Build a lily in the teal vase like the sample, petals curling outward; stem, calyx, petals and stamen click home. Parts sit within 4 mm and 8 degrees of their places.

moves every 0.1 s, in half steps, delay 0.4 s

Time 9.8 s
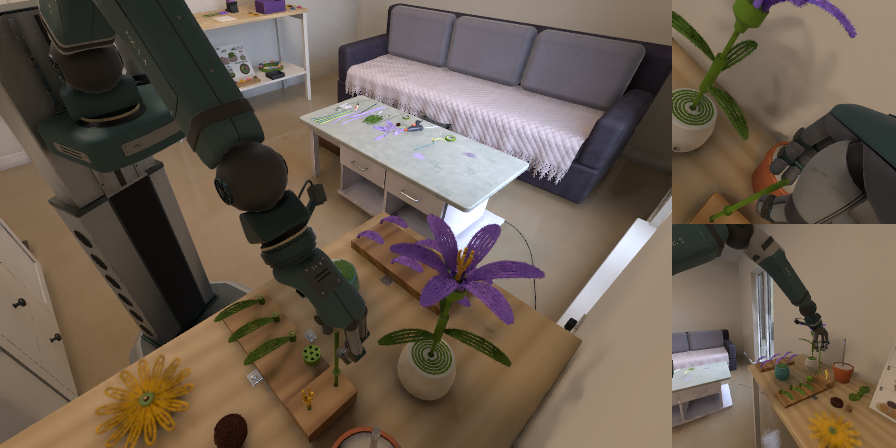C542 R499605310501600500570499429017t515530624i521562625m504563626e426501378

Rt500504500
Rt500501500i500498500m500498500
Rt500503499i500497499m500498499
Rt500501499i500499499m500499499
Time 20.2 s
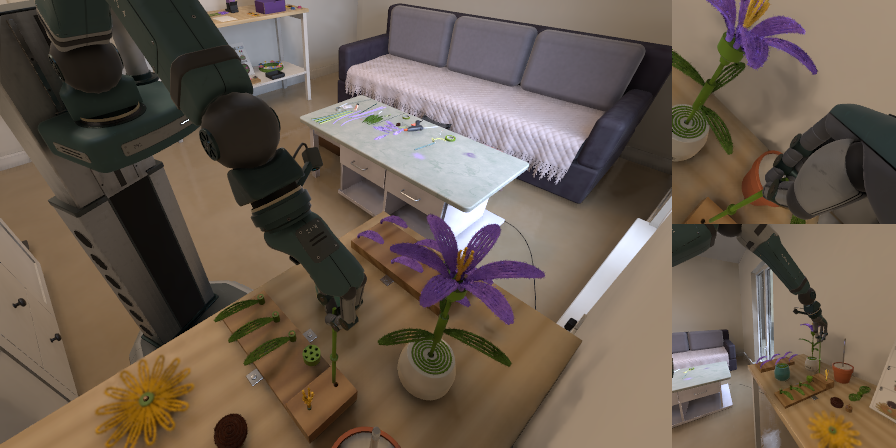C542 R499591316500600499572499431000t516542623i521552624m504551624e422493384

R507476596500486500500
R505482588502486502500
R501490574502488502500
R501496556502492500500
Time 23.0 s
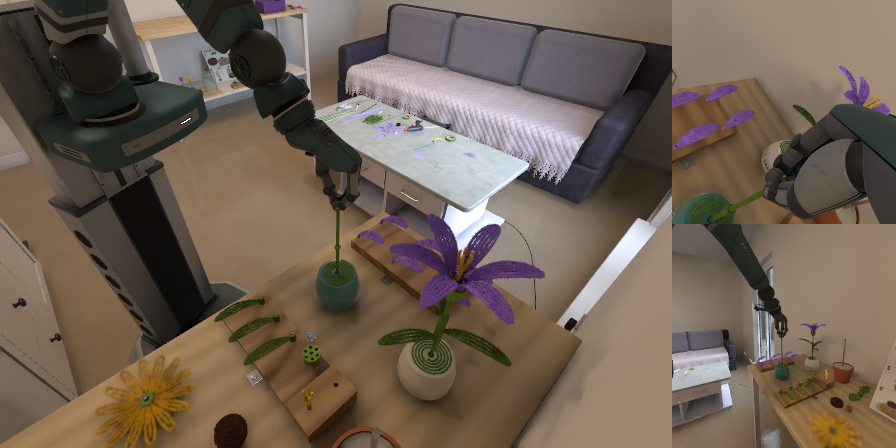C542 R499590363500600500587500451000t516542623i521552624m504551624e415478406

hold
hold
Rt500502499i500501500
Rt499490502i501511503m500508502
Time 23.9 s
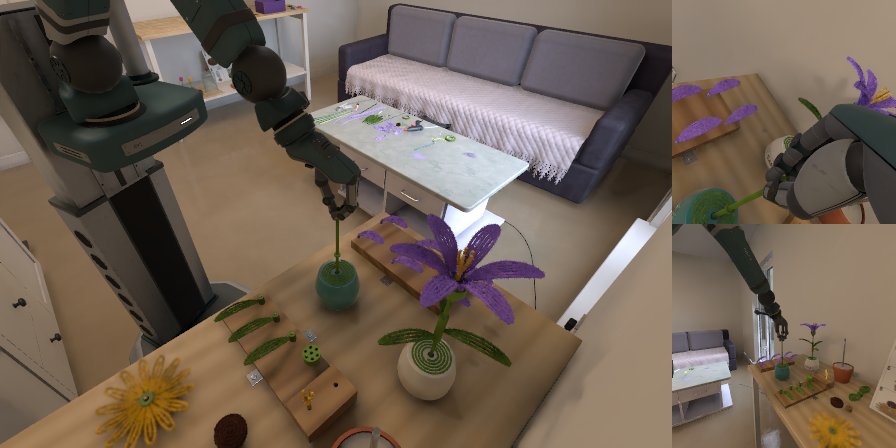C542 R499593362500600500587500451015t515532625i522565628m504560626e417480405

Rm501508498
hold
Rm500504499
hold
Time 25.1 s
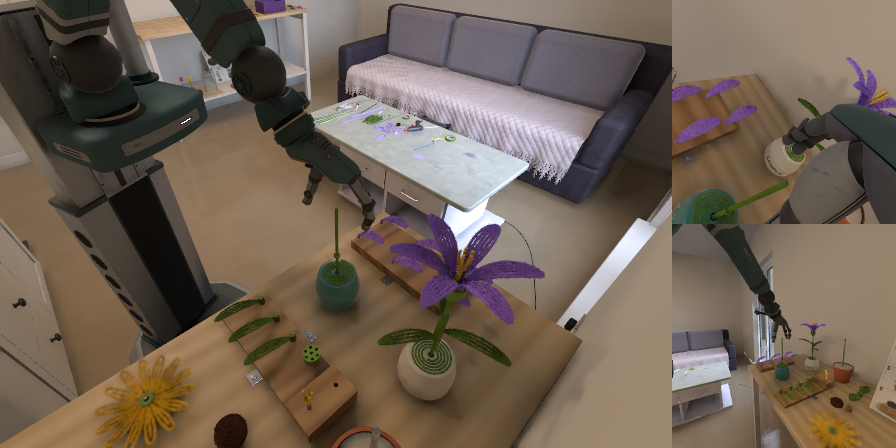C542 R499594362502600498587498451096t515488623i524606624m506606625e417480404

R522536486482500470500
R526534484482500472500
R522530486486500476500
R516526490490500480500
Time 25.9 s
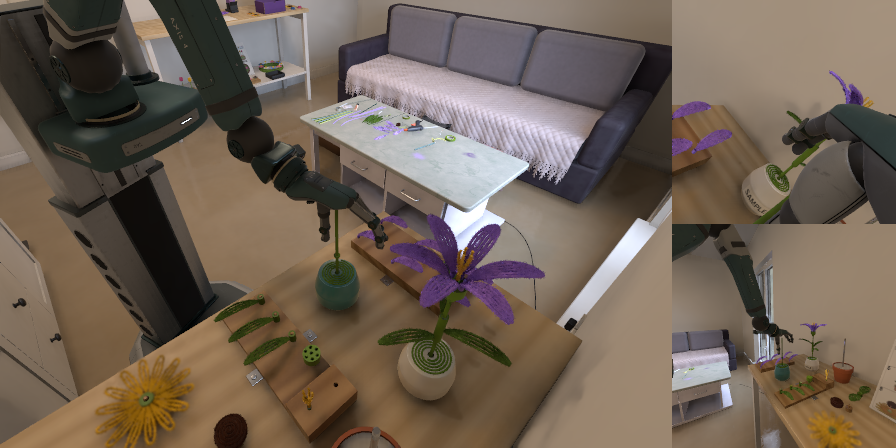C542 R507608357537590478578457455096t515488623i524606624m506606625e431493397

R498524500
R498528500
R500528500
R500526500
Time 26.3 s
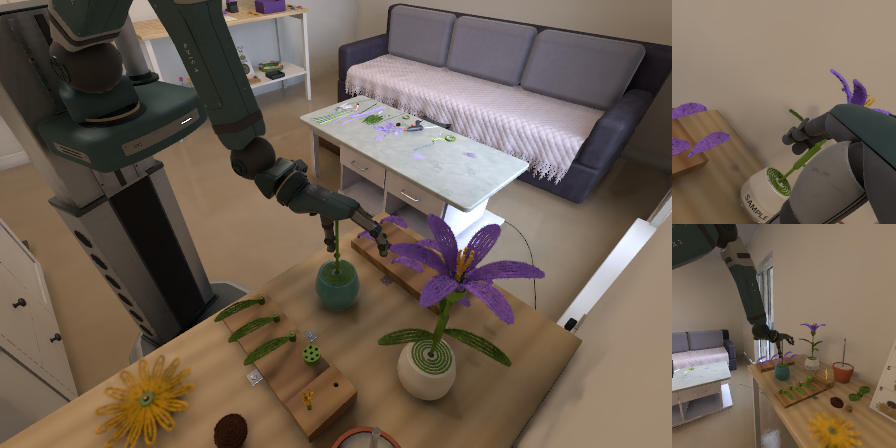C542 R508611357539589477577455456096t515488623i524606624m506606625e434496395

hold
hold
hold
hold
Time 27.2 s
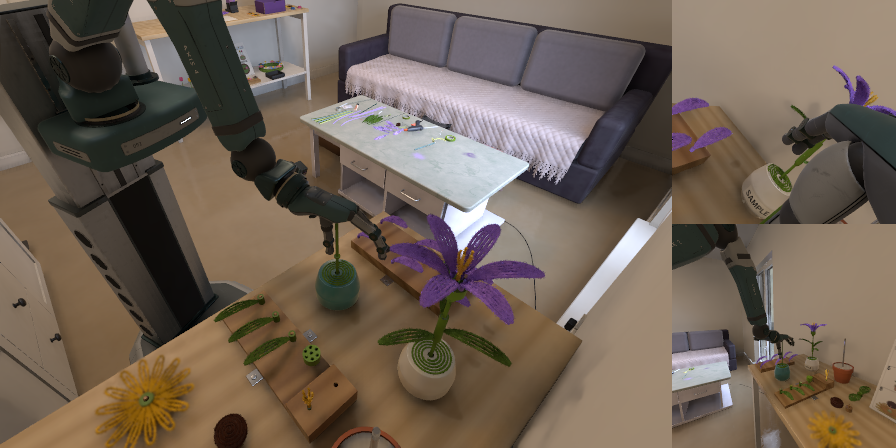C542 R507612356537590477579457456096t515488623i524606624m506606625e433496395

R468430522522500536500
R470416518526500542500
R480404510524500540500
R490414504518500532500
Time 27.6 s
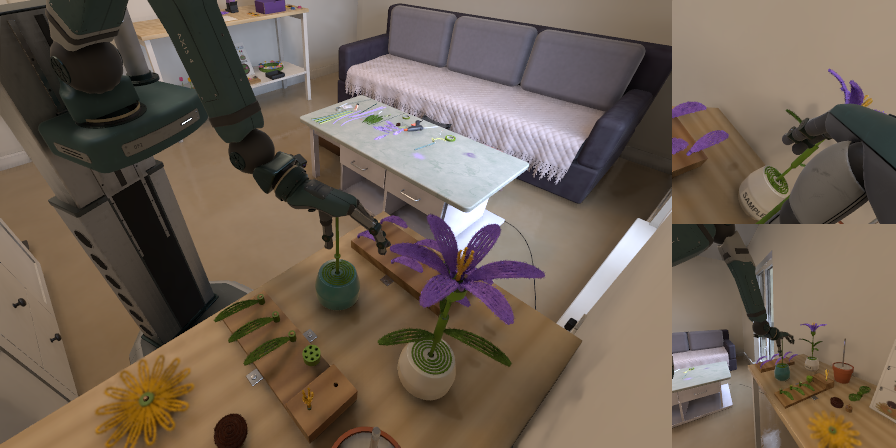C542 R506605357534592480580461454096t515488623i524606624m506606625e426488399

R496436500512500522500
R500466498506500512500
hold
hold
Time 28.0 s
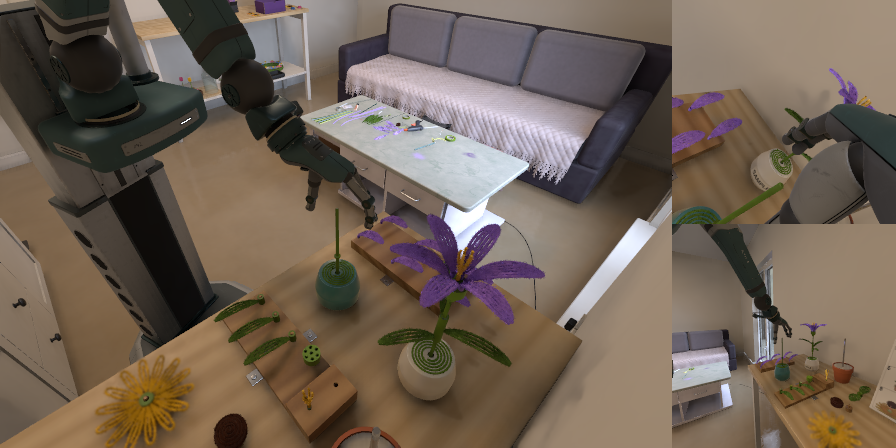C542 R499588361507600496586491450096t515488623i524606624m506606625e413477407

hold
R496512484500504500500t500512501i500484501m500488500
R494524464500508500500
R491538442500512500500t500514501i500487500m500488500
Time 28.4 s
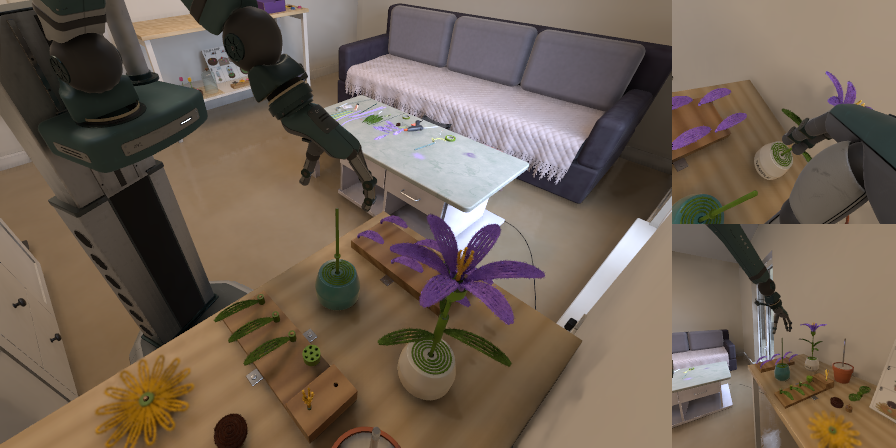C542 R499582361500600500587500450096t515488623i524606624m506606625e411476407

R487548426500514500500t500512500i500489500m500488500
R483556418500516500500t500513500i500488500m500488500
R483556414500516500500t500512500i500488500m500488500
R483556414500514500500t500511500i500488500m500488500
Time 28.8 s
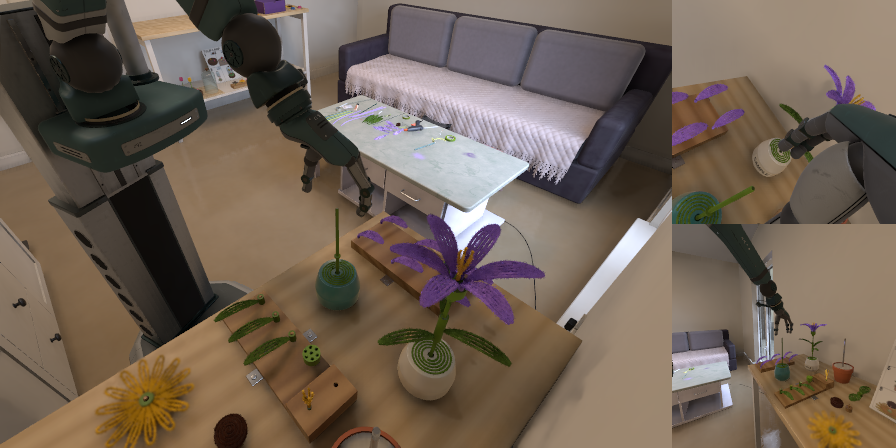C542 R498585357500600500585500447079t515499624i524591625m506596625e414478404

R483556414498514500500t500510500i500490500m500488500
R483556414498514500500t500509500i500495500m500489500
R483556414500514500500t500504500i500497500m500495500
R481556416500514500500t500503500m500497500
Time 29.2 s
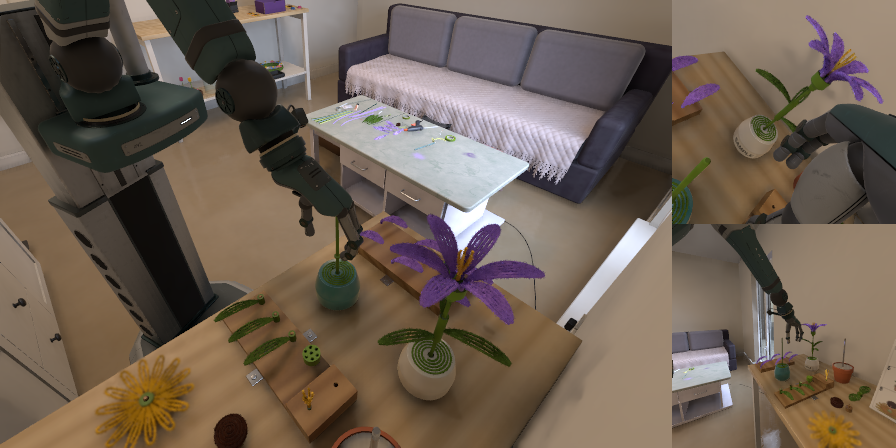C542 R495597340500600501579501438051t515513624i524577625m506581625e420486393

R481556416498514498500t500500499
R483556416498512498500t500505499i500497499m500496499
R483554418498512500500t500502500i500499500m500499500
R487544434500510500500t500505499i500498499m500498499
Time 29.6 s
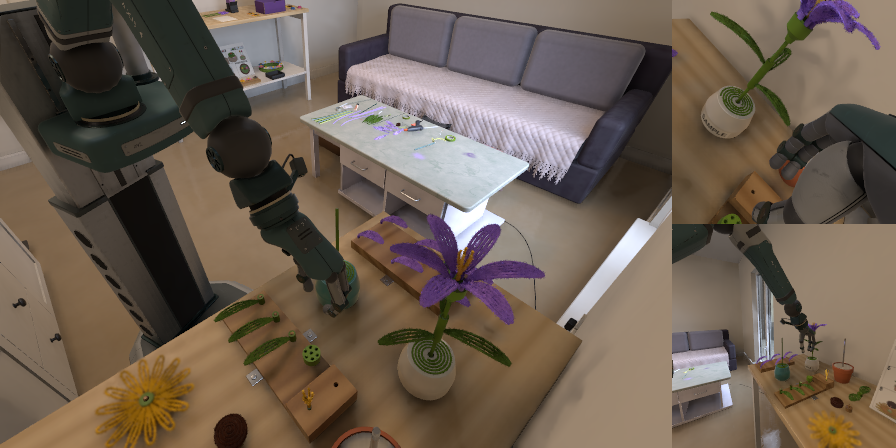C542 R492608323499600501572501431032t515522625i524569625m506570626e424496382

R490532452t500498500i500501500m500501500
R492516474498504500500t500499500
hold
Rt500500501
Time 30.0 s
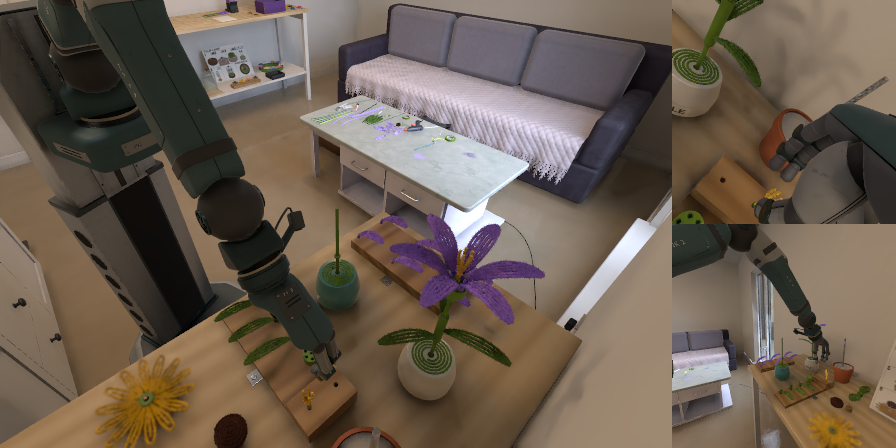C542 R489621305500600501565501424026t516526624i524567625m506567625e425507372

Rm500501500
R500502500500500500500
R500514500
R502528500
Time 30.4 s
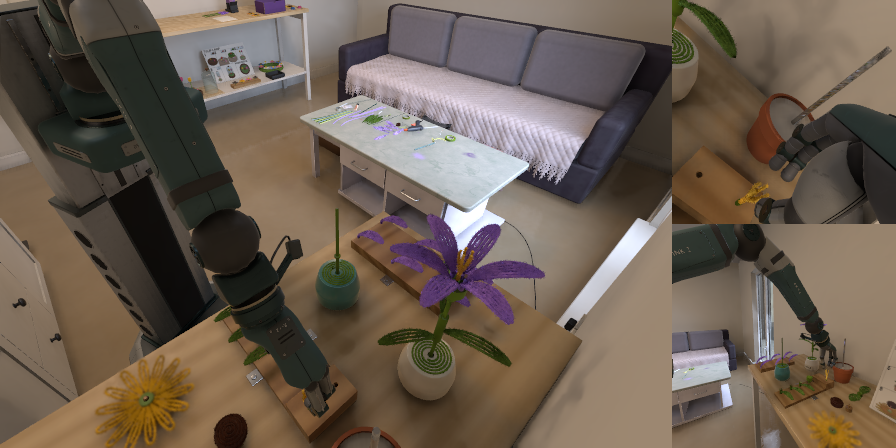C542 R488623301500600501564500423028t515525624i524568625m506568625e425510370

R502536500
R500536500
R500522500498498500500
hold
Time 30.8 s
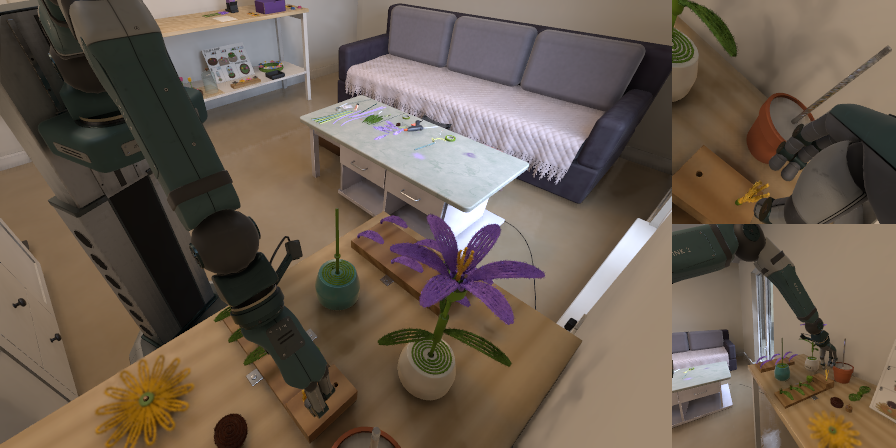C542 R488624301500600500564500423028t515525625i524568625m506568625e426512369

hold
hold
Rt500506500i500497501m500496501
hold
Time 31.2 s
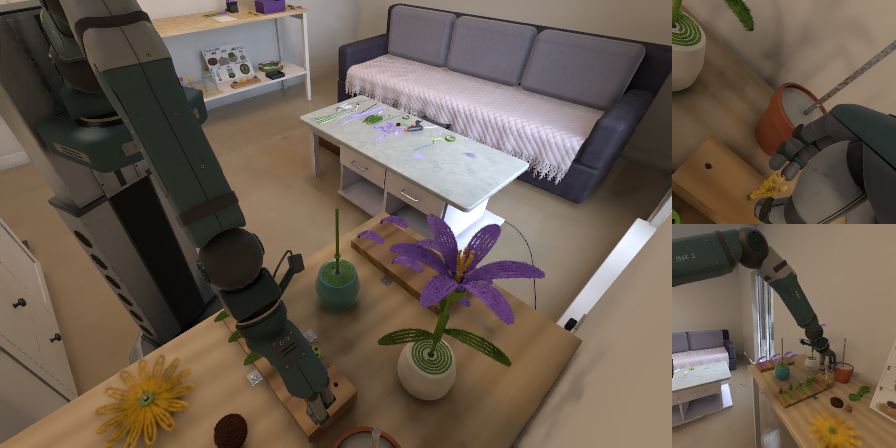C542 R488630301500600500565500424028t515525625i524568625m506568625e427515368

Rt500506500i500495500m500495500
Rt500505500i500493500m500494500
Rt500505500i500494500m500494500
Rt500505500i500494500m500494500
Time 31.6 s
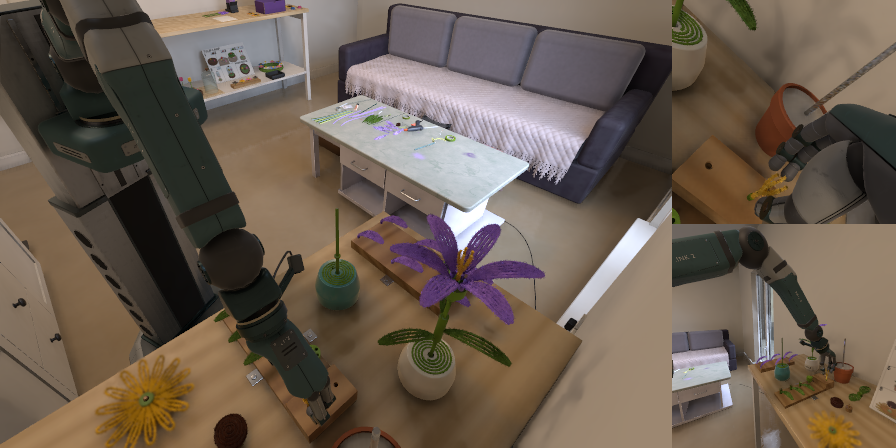C542 R488630301500600500565500424022t515529625i524566626m506566626e427515368

Rt500502499i500498499m500498499
Rt500506498i499497499m500498498
Rt500510496i499496498m500496497
Rt501512496i499495498m500495498
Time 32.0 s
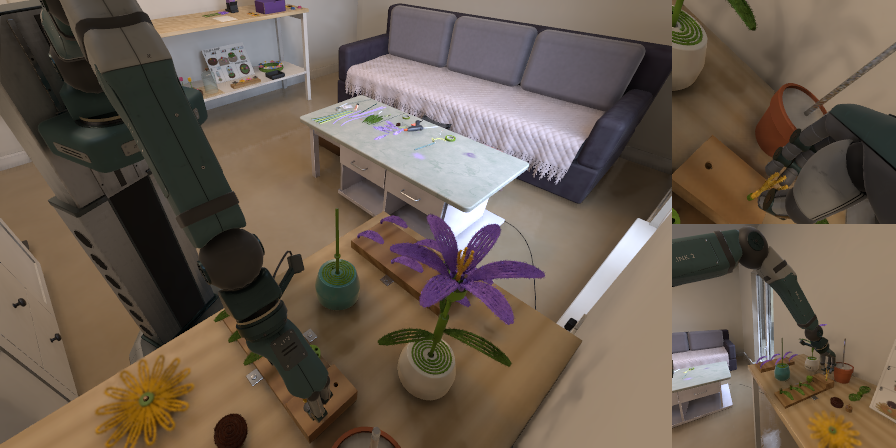C542 R488630301500600500565500424012t516533625i524560626m506560626e427515368

Rt501510497
hold
Rt501506498i500497499m499497499
hold
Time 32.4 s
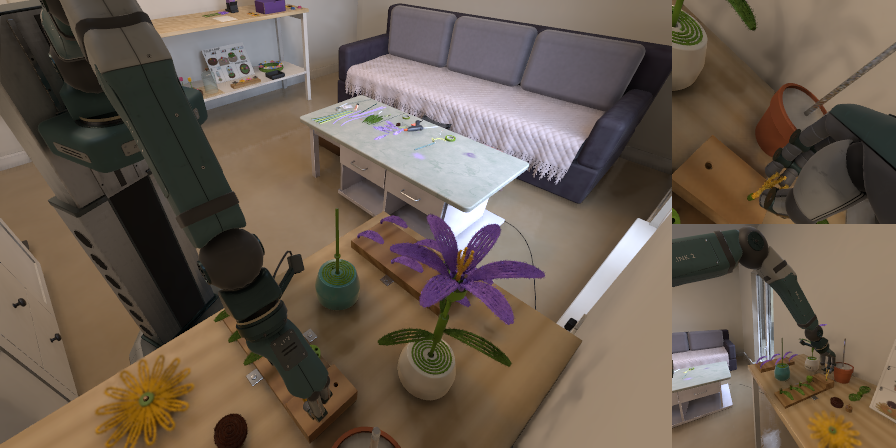C542 R488630301500600500565500424009t515535624i524559625m507559625e427515368

hold
R500490500m500497499
R500478500
R500468502
R498466510
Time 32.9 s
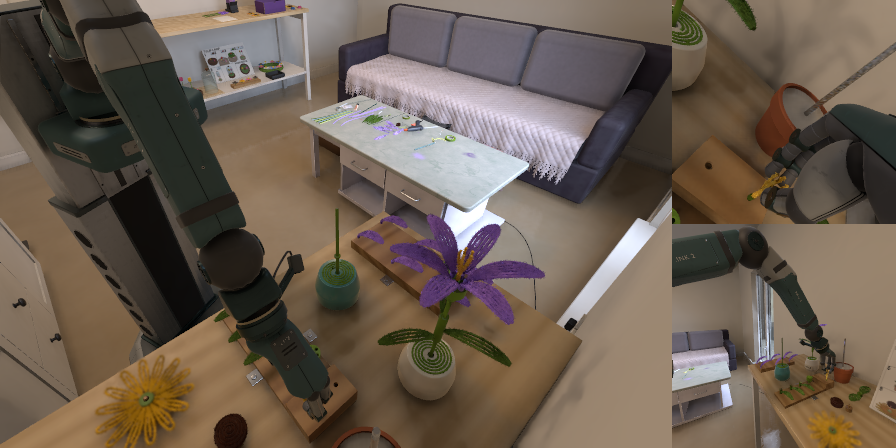C542 R488630301500600500565500424008t515536624i524558625m506559625e427515368

R500470528500498500500
R502478550500494500500
R501486562500492500500
R503492560500492500500
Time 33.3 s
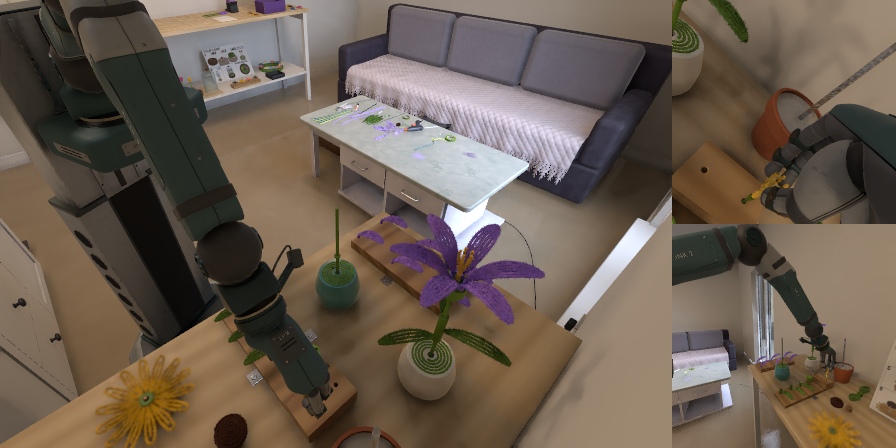C542 R488626302500600500565500424007t515536624i524558625m506558625e426511370

R504498548502494500500
R506502536502496500500
R504502520
hold
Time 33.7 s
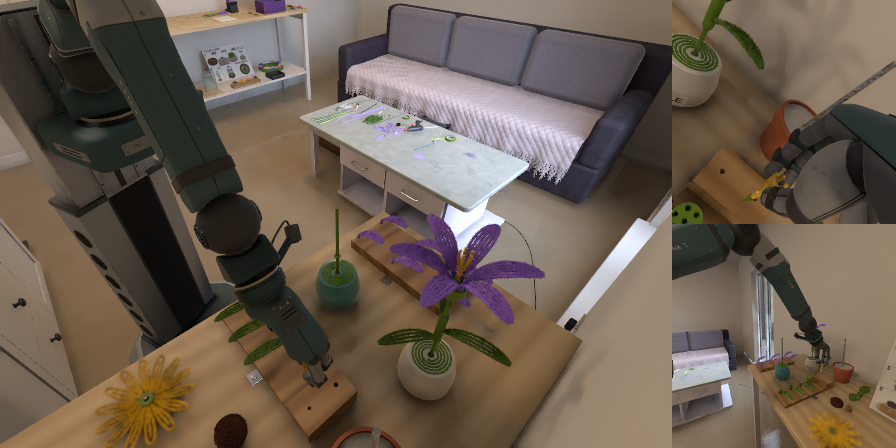C542 R488621312500600499568499426007t515536624i524558625m506558625e426504375

hold
hold
R500502510500498500500
R498504520
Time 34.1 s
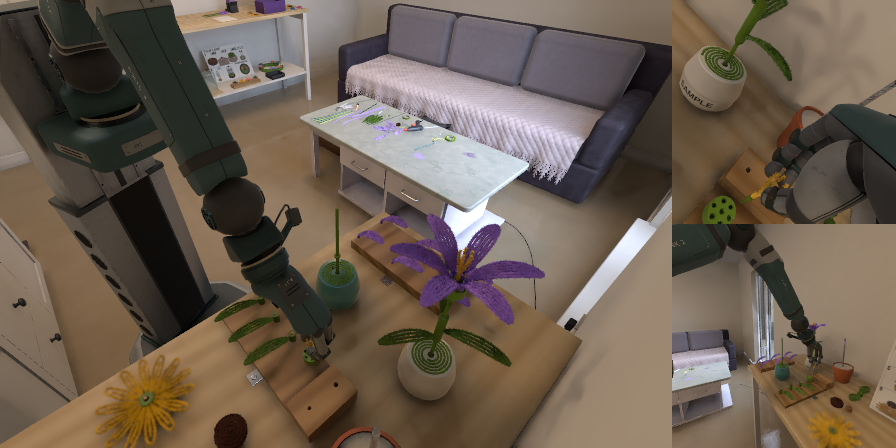C542 R489621318500600500569500428007t515536624i524558625m506558625e426502377

R496504526500496500500
R496502524
R496502514
hold
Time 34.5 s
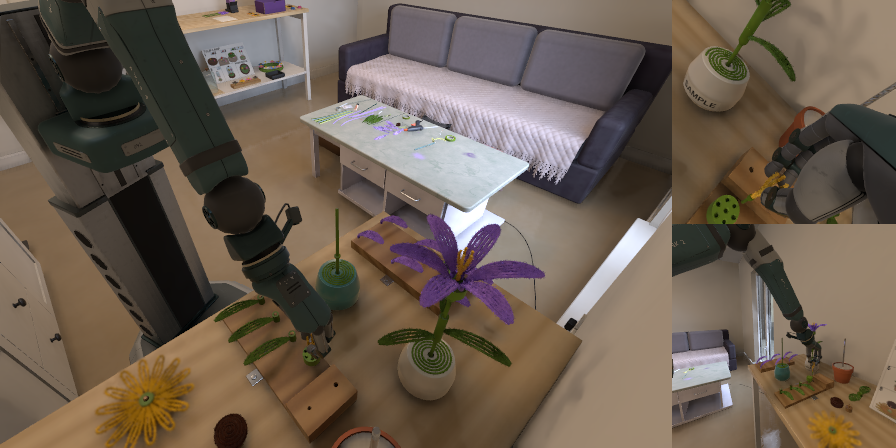C542 R489622320500600500570500429007t515536624i524558625m506558625e426502378

R500504498
R502508496
R502510496
R500512496t502505499i499496499
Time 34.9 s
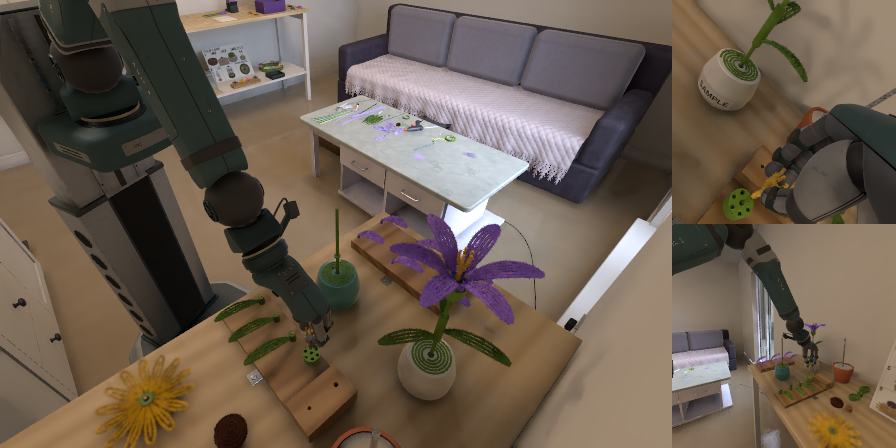C542 R488622323500600500571500430007t515536624i524558625m506558625e426501379

R500512496
R500512500
R498512504
R498512506
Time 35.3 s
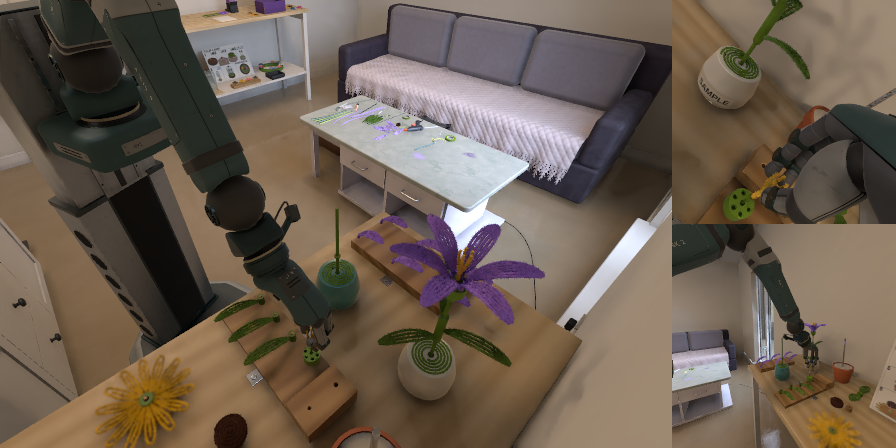C542 R488624322500600500571500429007t515536624i524558625m506558625e427502378

R498506504
hold
R500500500
hold
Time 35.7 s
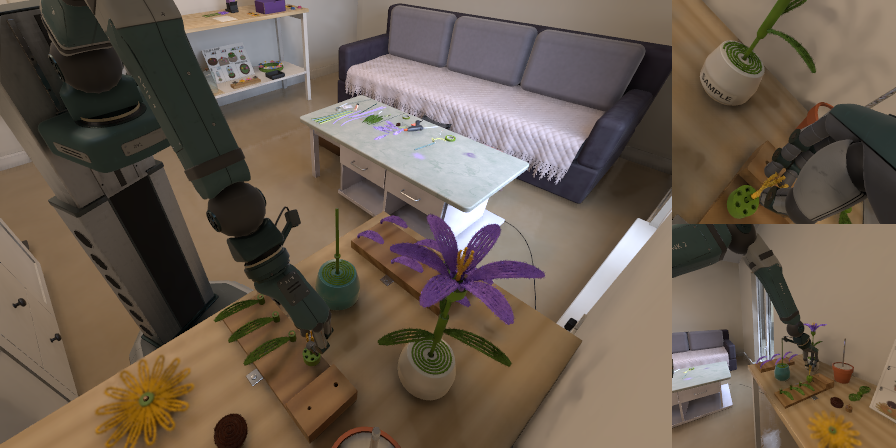C542 R488627323500600500571500429008t516535624i524558625m506558625e428504377

Rt502508498i499495499m500497499
R500504500t502514495i498492497m500494497
R500506500t503518493i498490496m500492496
R500508500
R500510500t503519493i498490496m499491496
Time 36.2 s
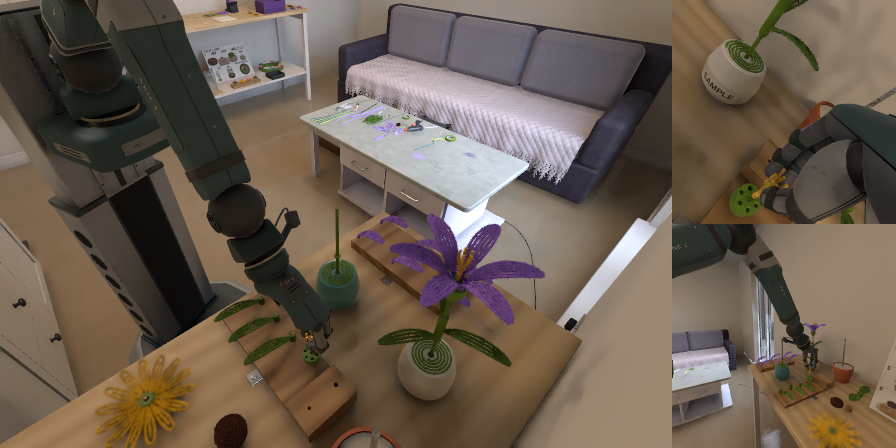C542 R488627323500600500571500430007t516535624i524558625m506558625e428504377

Rt504521492i497489496m499490496
Rt504523490i497488495m499490495
Rt505524490i497487495m499490495
hold
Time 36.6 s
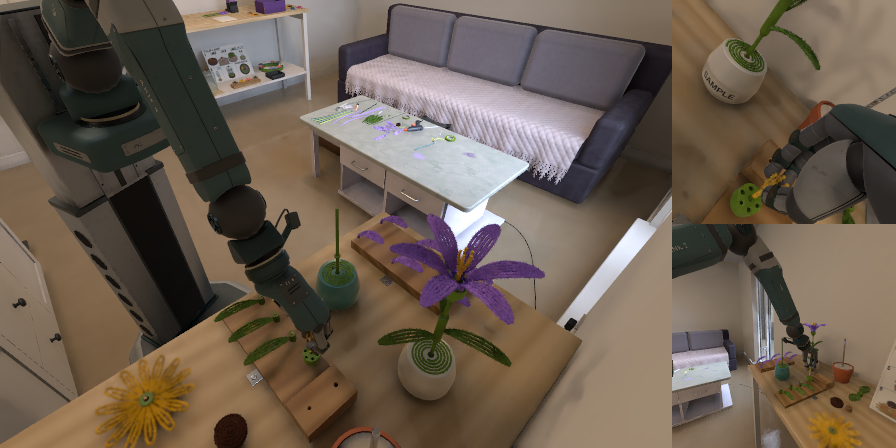C542 R488628323500600500571500430004t515538623i524556625m507557624e428505377

R498508502t506528487i497484494m499488494
R498512500t507536479i496480490m499483491
R498516500t507537478i496479489m499483490
R498520500t507537478i495478489m499482490
R498520502
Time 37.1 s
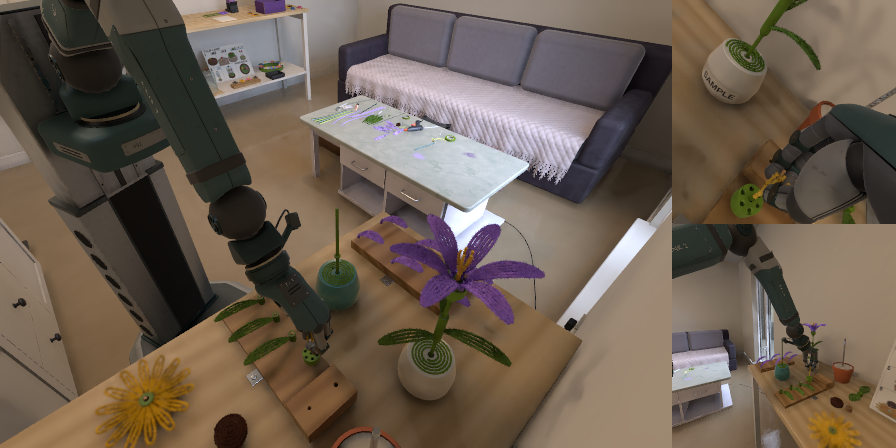C542 R488628323500600500571499430002t515539623i523556625m506556624e428505377

R498520502t508537478
Rt507537477i497480490
hold
hold
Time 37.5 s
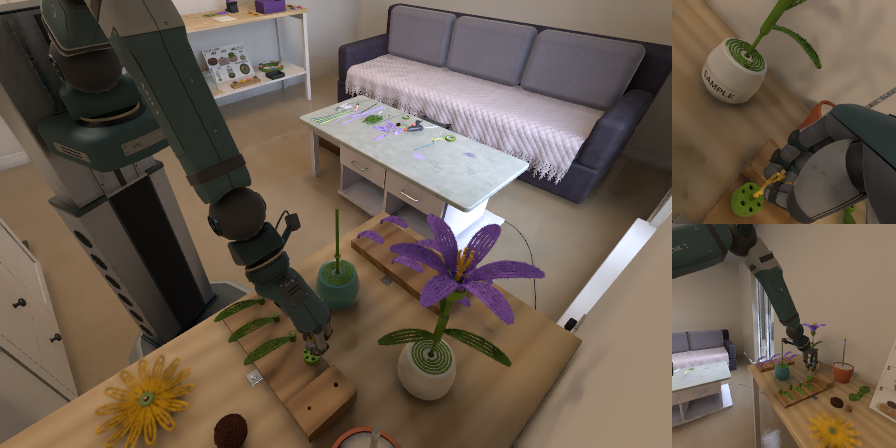C542 R488628323501600499571499429000t514541623i523555624m506555624e428505377

R498514502t506532483i498482492m500484492
R498510502t505526488i499486494m500488494
R498504500t505519492i502489496m502491496
R496500500t506516494i503490497m503493497
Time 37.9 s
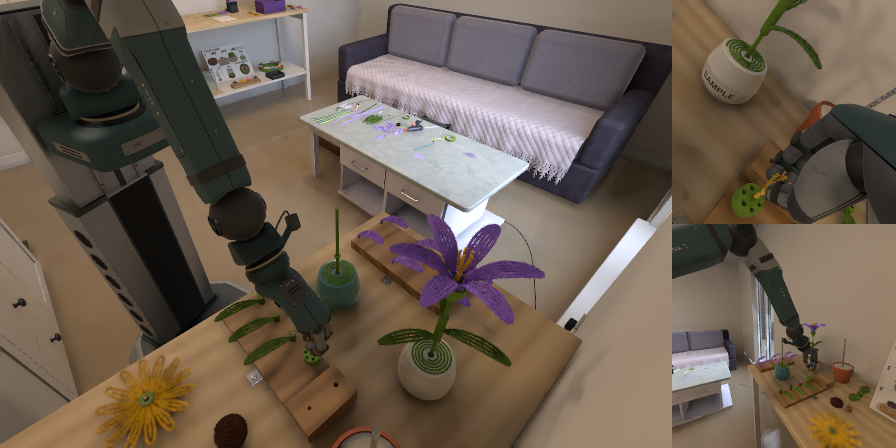C542 R488629323501600499571499430000t513541622i521556624m505555624e428505377

Rt504514495i500492497m501494497
Rt502512496i499493498m500494498
Rt502511496i499494498m500495498
Rm500496498
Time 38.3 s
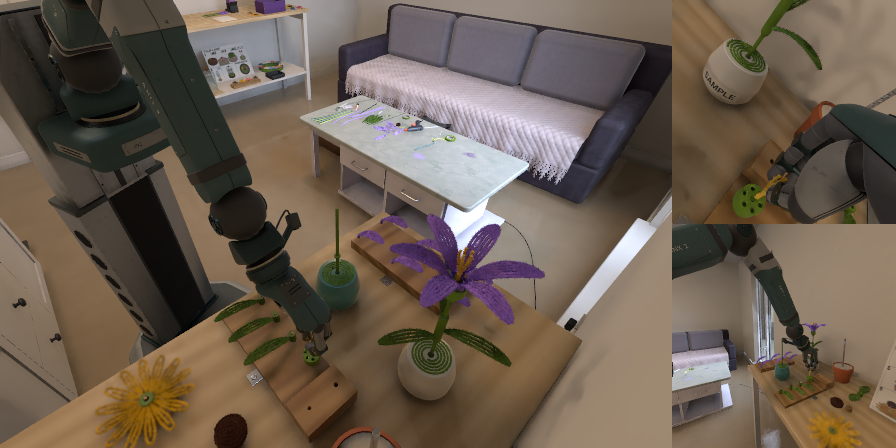C542 R488628323501600500571499430001t514540623i523556625m506556624e428505377

R500502500t502510497
Ri498495498
Rt502510497
R500502500498496502500
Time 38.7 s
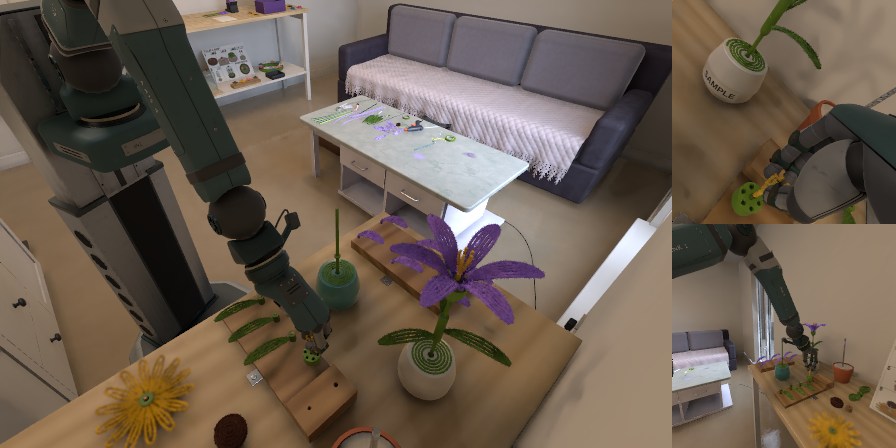C542 R488628323500600500571500429003t514538623i524556625m506556625e428504377

R500502500496492504500m500496499
R500502500492486506500t502510497
R502502502490482508500
R502502502490480510500
R502500502490480510500
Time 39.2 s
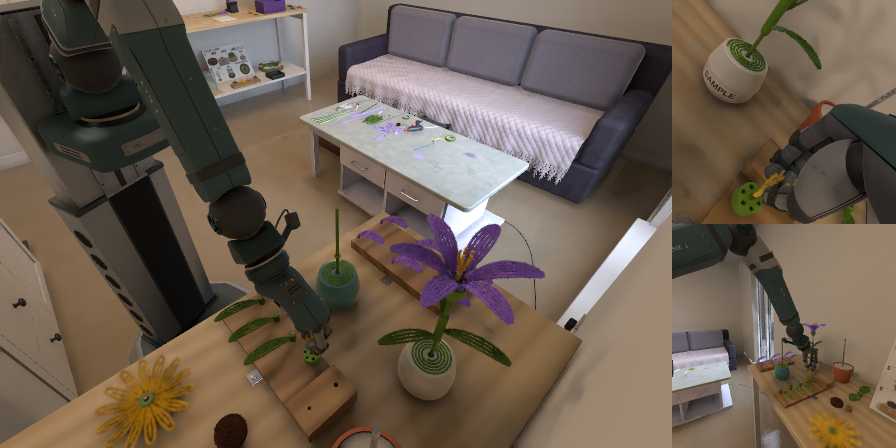C542 R488628323499600499572500431004t515538624i523557625m507556625e428504377

R502502502488480508500
R502502502488480508500
R500500502492484508500
R500500500494490506500
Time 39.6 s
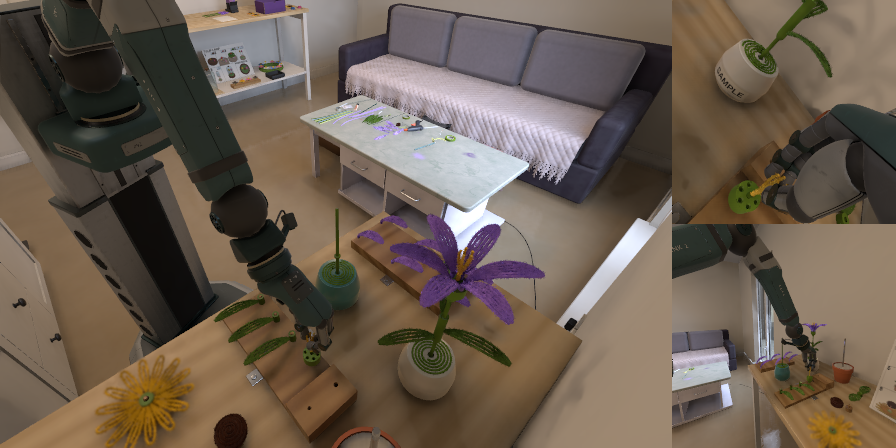C542 R488628323494600492580500440004t515538624i523557625m507556625e429504378

hold
R498502500498498500500
hold
hold
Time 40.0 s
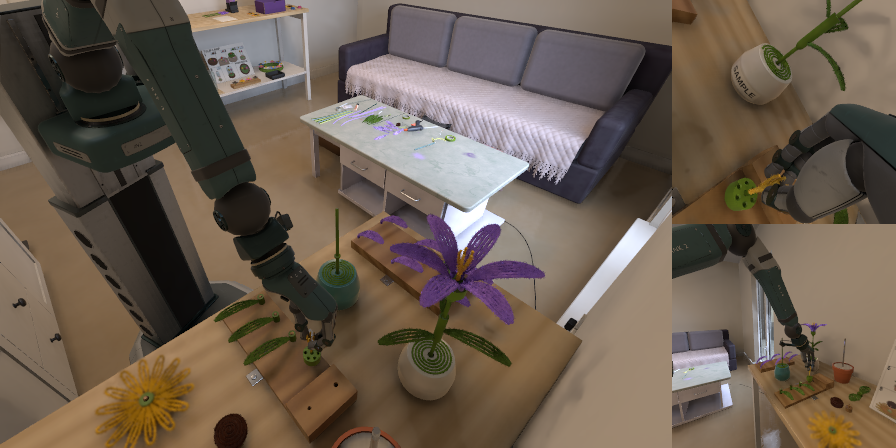C542 R488628323490598484587501451004t515538624i523557625m507557626e429504378

Rt501508497i499496499m499497498
Rt500503499i500499499m500499499
Rt500499500i500501500m500501500
Rt500497500i500503500m501503500
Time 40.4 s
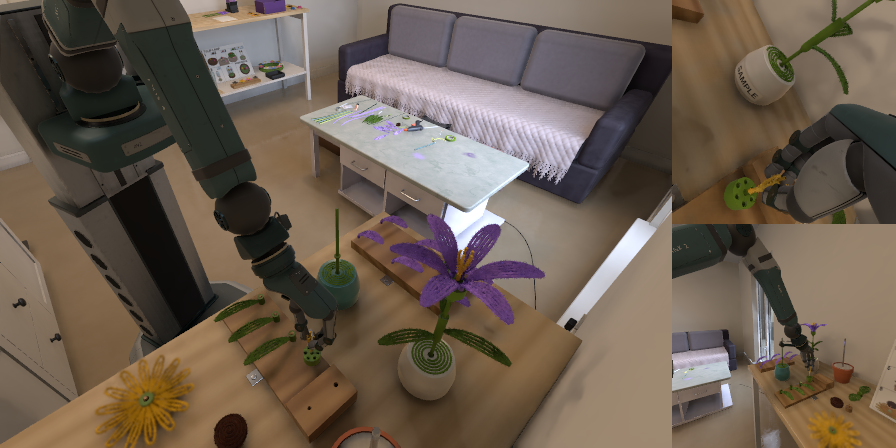C542 R488628323490598483588500452004t515538624i523557625m506557626e429504378

R500500498t500495500i500505500m500505500
Rt500489500i500510500m500511500
Rt500491500
Rt500495500i500504500m500505500
hold
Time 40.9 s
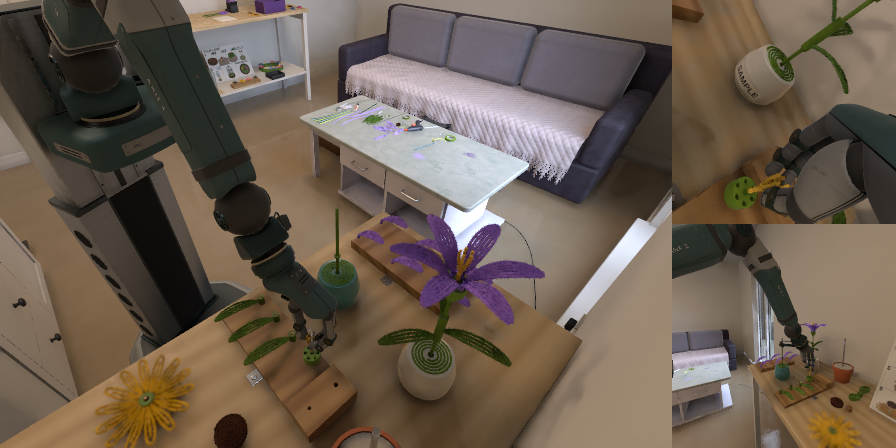C542 R488628323490598483588500452011t515534624i524560625m507560626e429504378

Rm500499499
hold
Rm500499500
hold
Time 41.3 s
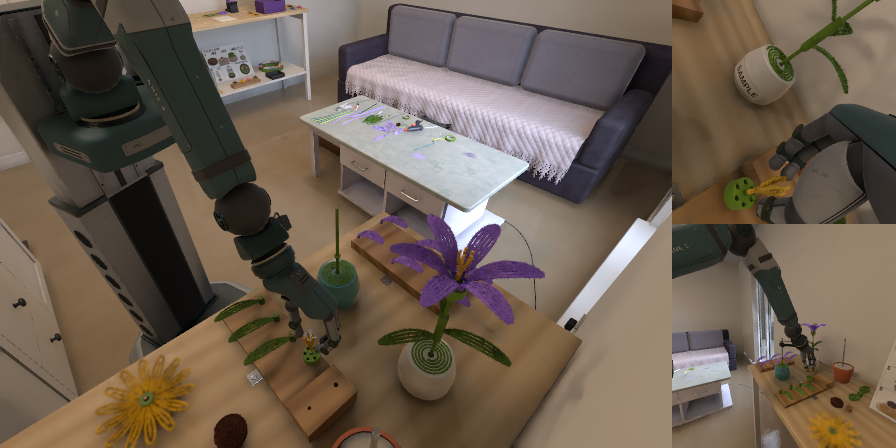C542 R488628323490598483588500452026t515526624i524567625m507568625e429504378

R500494500502504498500
R498486498506508498500
R498478498508512496500
R500472498510516494500
R500474498508516494500
R498480498506512496500
R500490500504506498500
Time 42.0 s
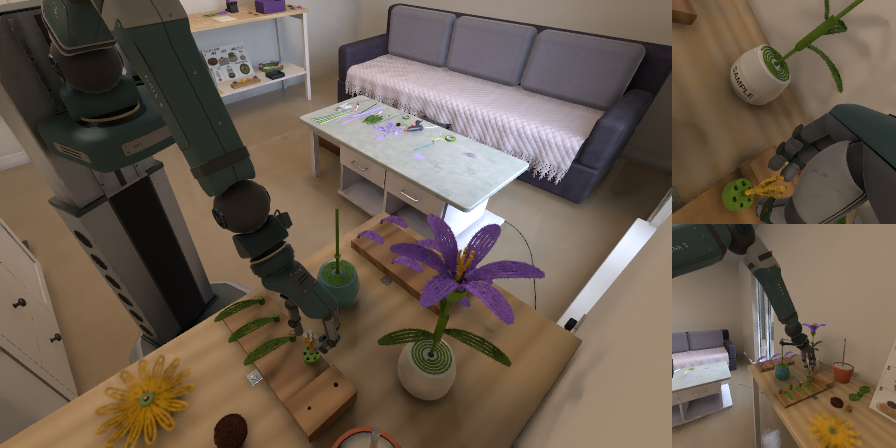C542 R488626323491599486585500447026t515526624i524567625m507567625e428503379

hold
hold
hold
R504484504498498500500
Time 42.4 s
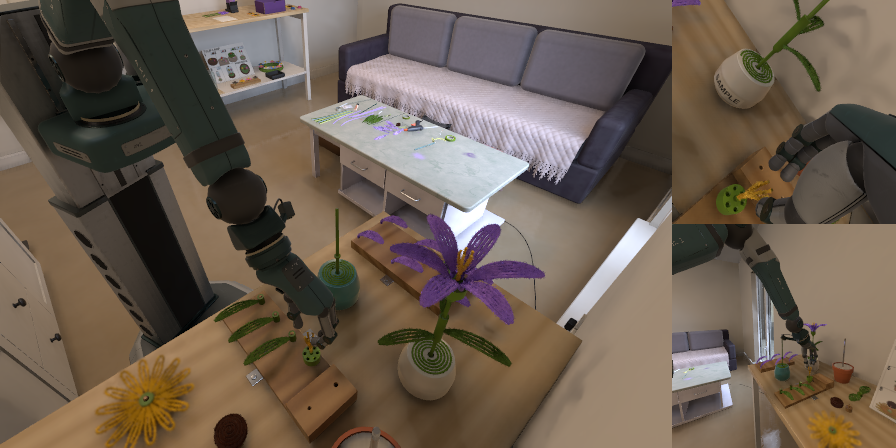C542 R488621323494599492580500440026t515526624i524567625m507567625e426500380

R512468512498494500500
R538458536494482502500
R563456563492470506500
R583456581490462506500
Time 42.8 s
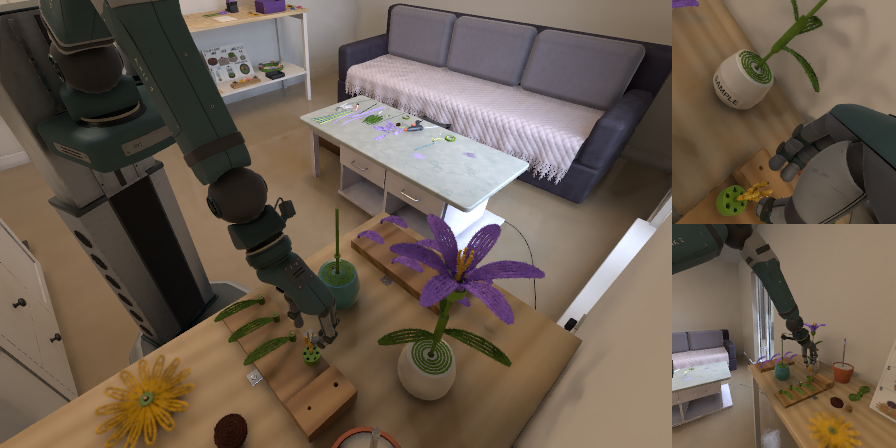C542 R489621323494599492581500441026t515526624i524567625m507567625e426500380

R591458587488460506500
R589470593488460504500
R587486595488462504500
R581508597490466502500
